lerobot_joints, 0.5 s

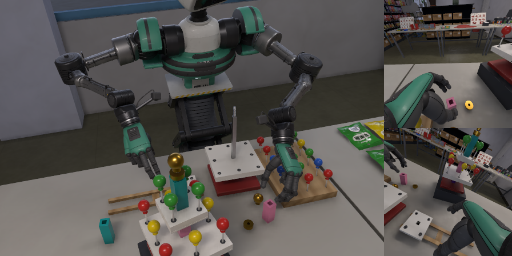R joints 67 79 -63 117 68 -52 47, 517 -267 142, 1 26 -97, 100 -1 0, 96, tips 15 -9 124, 23 101 126, 6 103 125, -9 41 66, -22 39 59. L joints 78 29 -76 77 45 -49 86, 693 45 110, 17 -51 -84, -95 -32 1, 48, tips 15 -16 124, 24 -79 125, 6 -79 125, -10 -40 66, -21 -39 59. Torso joints 227. Base. Camera 1255 -273 754, -82 15 -56, 21 98 -6
{"right_j1.pos": 67.1, "right_j2.pos": 78.7, "right_j3.pos": -62.9, "right_j4.pos": 116.6, "right_j5.pos": 68.5, "right_j6.pos": -52.0, "right_j7.pos": 47.2, "right_grip.pos": 100, "right_thumb_x.pos": 15.0, "right_thumb_y.pos": -9.5, "right_thumb_z.pos": 123.8, "right_index_x.pos": 23.2, "right_index_y.pos": 101.5, "right_index_z.pos": 125.7, "right_middle_x.pos": 6.0, "right_middle_y.pos": 102.7, "right_middle_z.pos": 125.4, "right_ring_x.pos": -9.5, "right_ring_y.pos": 40.6, "right_ring_z.pos": 66.3, "right_little_x.pos": -21.6, "right_little_y.pos": 39.5, "right_little_z.pos": 59.2, "left_j1.pos": 77.9, "left_j2.pos": 29.1, "left_j3.pos": -75.6, "left_j4.pos": 76.7, "left_j5.pos": 44.6, "left_j6.pos": -49.4, "left_j7.pos": 85.7, "left_grip.pos": 50, "left_thumb_x.pos": 15.0, "left_thumb_y.pos": -15.7, "left_thumb_z.pos": 124.4, "left_index_x.pos": 23.5, "left_index_y.pos": -79.0, "left_index_z.pos": 125.3, "left_middle_x.pos": 6.2, "left_middle_y.pos": -78.6, "left_middle_z.pos": 125.0, "left_ring_x.pos": -10.0, "left_ring_y.pos": -40.3, "left_ring_z.pos": 65.9, "left_little_x.pos": -21.3, "left_little_y.pos": -39.0, "left_little_z.pos": 59.5, "t1.pos": 227.2, "forward.pos": 0.0, "left.pos": 0.0, "turn_left.pos": 0.0}

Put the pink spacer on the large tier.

{"right_j1.pos": 67.0, "right_j2.pos": 78.7, "right_j3.pos": -62.9, "right_j4.pos": 116.6, "right_j5.pos": 68.4, "right_j6.pos": -52.0, "right_j7.pos": 47.3, "right_grip.pos": 100, "right_thumb_x.pos": 15.0, "right_thumb_y.pos": -8.6, "right_thumb_z.pos": 124.0, "right_index_x.pos": 23.4, "right_index_y.pos": 102.8, "right_index_z.pos": 125.2, "right_middle_x.pos": 6.0, "right_middle_y.pos": 102.4, "right_middle_z.pos": 125.4, "right_ring_x.pos": -9.5, "right_ring_y.pos": 40.6, "right_ring_z.pos": 66.4, "right_little_x.pos": -21.5, "right_little_y.pos": 39.5, "right_little_z.pos": 59.3, "left_j1.pos": 76.5, "left_j2.pos": 27.3, "left_j3.pos": -75.8, "left_j4.pos": 73.6, "left_j5.pos": 42.6, "left_j6.pos": -47.4, "left_j7.pos": 86.5, "left_grip.pos": 54, "left_thumb_x.pos": 14.9, "left_thumb_y.pos": -13.6, "left_thumb_z.pos": 124.5, "left_index_x.pos": 23.6, "left_index_y.pos": -79.5, "left_index_z.pos": 125.3, "left_middle_x.pos": 6.3, "left_middle_y.pos": -79.2, "left_middle_z.pos": 125.1, "left_ring_x.pos": -10.0, "left_ring_y.pos": -40.6, "left_ring_z.pos": 66.0, "left_little_x.pos": -21.0, "left_little_y.pos": -38.9, "left_little_z.pos": 59.6, "t1.pos": 227.5, "forward.pos": 0.0, "left.pos": 0.0, "turn_left.pos": 0.0}
